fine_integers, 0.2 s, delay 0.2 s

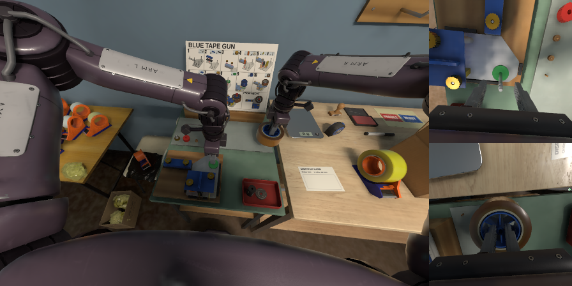R 583 -202 965, 0 0 -100, -100 0 0, 15. L 433 41 962, 0 0 -100, 100 0 0, 52. Base. Head 6 53. Camera 132 7 1437, 60 6 -80, 10 -100 0
58289,-20186,96488,22208,-22196,-57,1491,43282,4086,96214,22215,22198,-31,5154,0,0,0,990,9181

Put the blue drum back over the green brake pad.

57014,-18084,102640,22222,-22206,-62,860,44982,6613,99750,22218,22219,-32,3654,-3,-6,-3,1009,9182
